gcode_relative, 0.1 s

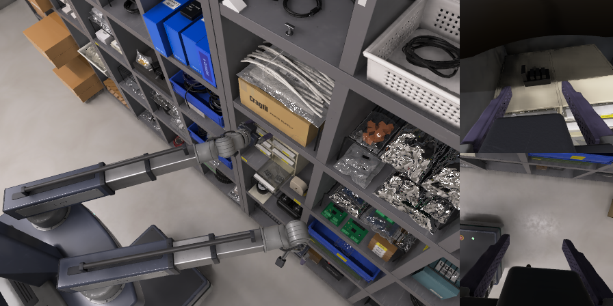R 545 -540 938, 0 0 -100, 0 -100 0, 80. L 829 -176 1068, 89 0 -45, -2 -100 -4, 76. Camera 269 -669 2165, 30 41 -86, 69 -71 -10

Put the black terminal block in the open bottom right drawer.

T2 G91 G1 X0.5 Y0.3 Z-0.3 A-0.1 B-0.1 C0.0 S75.6
